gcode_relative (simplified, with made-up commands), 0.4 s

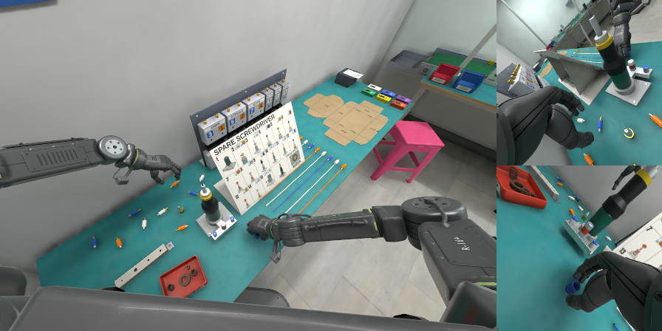R 343 -12 23, 0 0 -100, 50 87 0, 28, tips 13 19 105, 20 60 105, 5 60 105, -8 34 55, -17 33 50. L 464 309 167, -4 -2 -100, -50 86 0, 37, tips 13 -14 104, 20 -64 105, 5 -64 105, -8 -34 56, -18 -33 49. Base. Head 4 52. Camera 128 7 706, 61 5 -79, 8 -100 0

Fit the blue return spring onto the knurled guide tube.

T1 G91 G1 X1.0 Y-0.2 Z-1.5 A0.0 B0.0 C0.0 S19.9
T1 M100 (thumb) -0.1 5.3 -0.1
T1 M100 (index) 0.0 -3.5 0.0
T1 M100 (middle) 0.0 -4.6 0.5
T2 G91 G1 X0.0 Y0.0 Z0.0 A0.0 B0.0 C0.0 S37.7
